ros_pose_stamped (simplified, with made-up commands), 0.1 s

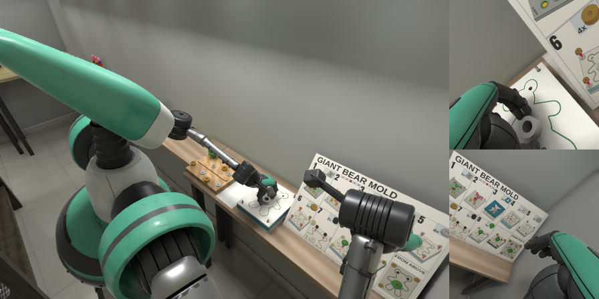R 338 -400 369, 0 0 -100, 100 0 0, 96, tips 15 -12 123, 21 106 124, 4 106 125, -13 107 122, -28 104 102. L 472 0 65, 3 -1 -100, -99 -12 -3, 39, tips 15 -19 125, 24 -74 126, 7 -72 126, -10 -41 60, -21 -40 54. Base. Camera -12 -479 810, 42 68 -60, 83 -55 -3
right_pose: {position: {x: 0.3383, y: -0.4004, z: 0.3691}, orientation: {x: -0.707, y: -0.708, z: 0.000, w: 0.000}}
right_gripper: {position: 0.0960}
right_thumb: {thumb_x: 0.0149, thumb_y: -0.0120, thumb_z: 0.1231}
right_index: {index_x: 0.0211, index_y: 0.1056, index_z: 0.1242}
right_middle: {middle_x: 0.0039, middle_y: 0.1063, middle_z: 0.1253}
right_ring: {ring_x: -0.0125, ring_y: 0.1067, ring_z: 0.1216}
right_little: {little_x: -0.0282, little_y: 0.1044, little_z: 0.1022}
left_pose: {position: {x: 0.4716, y: -0.0003, z: 0.0646}, orientation: {x: -0.749, y: 0.663, z: -0.014, w: 0.005}}
left_gripper: {position: 0.0388}
left_thumb: {thumb_x: 0.0153, thumb_y: -0.0192, thumb_z: 0.1245}
left_index: {index_x: 0.0244, index_y: -0.0735, index_z: 0.1259}
left_middle: {middle_x: 0.0071, middle_y: -0.0724, middle_z: 0.1255}
left_ring: {ring_x: -0.0096, ring_y: -0.0407, ring_z: 0.0599}
left_little: {little_x: -0.0213, little_y: -0.0398, little_z: 0.0535}
base: {forward: 0.0000, left: 0.0000, turn_left: 0.000}

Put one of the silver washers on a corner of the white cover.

right_pose: {position: {x: 0.3382, y: -0.4004, z: 0.3691}, orientation: {x: -0.707, y: -0.708, z: 0.000, w: 0.000}}
left_pose: {position: {x: 0.4711, y: -0.0006, z: 0.0673}, orientation: {x: -0.748, y: 0.663, z: -0.014, w: 0.005}}
left_gripper: {position: 0.0393}
left_thumb: {thumb_x: 0.0148, thumb_y: -0.0196, thumb_z: 0.1245}
left_index: {index_x: 0.0243, index_y: -0.0743, index_z: 0.1259}
left_middle: {middle_x: 0.0061, middle_y: -0.0738, middle_z: 0.1255}
left_ring: {ring_x: -0.0098, ring_y: -0.0405, ring_z: 0.0623}
left_little: {little_x: -0.0216, little_y: -0.0392, little_z: 0.0576}
